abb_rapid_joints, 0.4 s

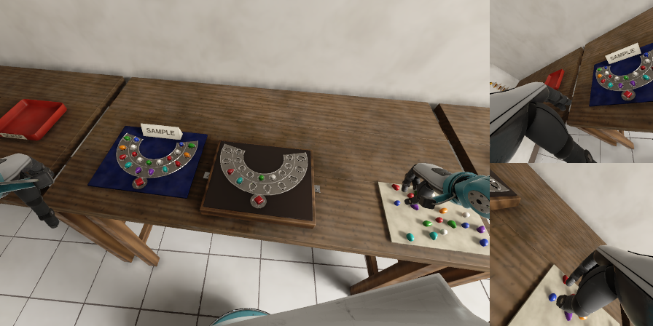R joints -33 44 27 120 33 -57 28, 328 -486 63, 2 -1 -100, 94 -34 2, 11, tips 15 29 124, 15 64 126, 6 44 74. L joints 53 70 -57 138 38 -90 81, 412 302 199, 2 1 -100, -94 -34 -2, 96, tips 15 12 123, 21 -106 124, 4 -106 125. Torso joints 366. Base. Head -12 53. Camera 122 -15 594, 59 -13 -80, -21 -98 0
T_ROB_R: MoveAbsJ [-33.3,43.7,27.4,120.4,33.0,-57.2,28.2], vmax, fine, tool0;
T_ROB_R: g_MoveTo 10.6;
T_ROB_R: Set_thumb [15.1,28.6,124.3];
T_ROB_R: Set_index [15.0,64.2,125.7];
T_ROB_R: Set_middle [6.1,44.0,74.1];
T_ROB_L: MoveAbsJ [53.4,69.7,-57.0,137.7,38.4,-90.2,81.2], vmax, fine, tool0;
T_ROB_L: g_MoveTo 96.0;
T_ROB_L: Set_thumb [15.2,12.0,123.1];
T_ROB_L: Set_index [21.2,-105.7,124.2];
T_ROB_L: Set_middle [4.1,-106.2,125.3];
Set_torso [365.8];
Set_base [0.0,0.0,0.0];
Set_head [-12.1,53.0];

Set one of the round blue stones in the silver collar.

T_ROB_R: MoveAbsJ [-32.3,43.0,25.4,118.4,31.6,-55.5,27.8], vmax, fine, tool0;
T_ROB_R: g_MoveTo 10.7;
T_ROB_R: Set_thumb [15.1,28.7,124.3];
T_ROB_R: Set_index [14.8,64.6,125.7];
T_ROB_R: Set_middle [6.0,43.8,73.3];
T_ROB_L: MoveAbsJ [53.4,69.6,-57.0,137.6,38.4,-90.3,81.1], vmax, fine, tool0;
